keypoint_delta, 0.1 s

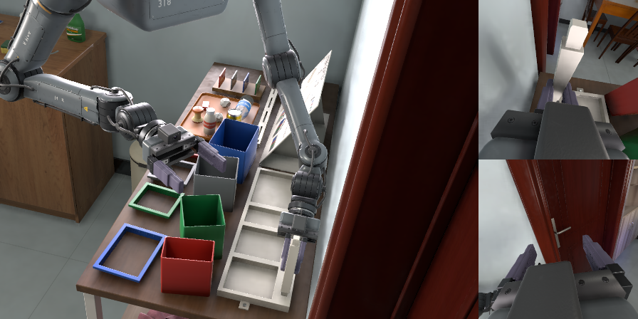R -22 602 764, 68 4 -73, -73 0 -68, 94. L 201 907 822, -20 50 -84, -97 0 23, 21. Base. Camera 1797, 5 59 80, 100 -9 0

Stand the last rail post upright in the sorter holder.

R500500500 L500508500519500496481500504 B500500500
